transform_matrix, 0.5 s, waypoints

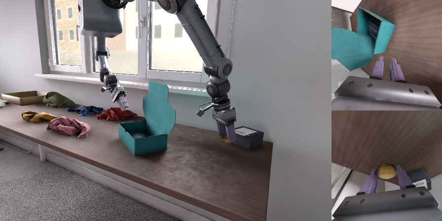R 406 -525 113, 30 -5 -95, 17 99 0, 52. L 124 26 132, 24 -68 -69, -21 66 -72, 22. Base. Camera -150 -1093 387, 42 88 -23, 90 -43 4
right matrix: -0.937 0.168 0.305 0.406 0.159 0.986 -0.053 -0.525 -0.309 -0.001 -0.951 0.113; gripper: 0.052
left matrix: -0.946 -0.212 0.245 0.124 -0.323 0.660 -0.678 0.026 -0.018 -0.721 -0.693 0.132; gripper: 0.022
base: 0.000 0.000 0.000

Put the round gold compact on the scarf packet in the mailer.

right matrix: -0.855 -0.438 0.276 0.227 -0.418 0.899 0.133 -0.496 -0.307 -0.002 -0.952 0.129; gripper: 0.050
left matrix: -0.946 -0.211 0.246 0.124 -0.324 0.660 -0.678 0.026 -0.019 -0.721 -0.693 0.132
